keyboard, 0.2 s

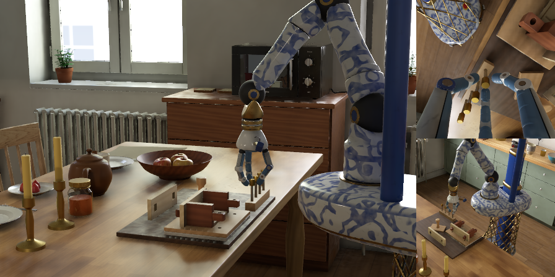R 122 483 1898, 0 100 0, -94 0 34, 27, tips 0 -22 147, 18 11 146, -19 11 147. Base. Camera 586, 0 19 98, 100 1 0

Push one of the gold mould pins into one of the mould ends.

> x1 thumb 0 1 0 index -1 -1 0
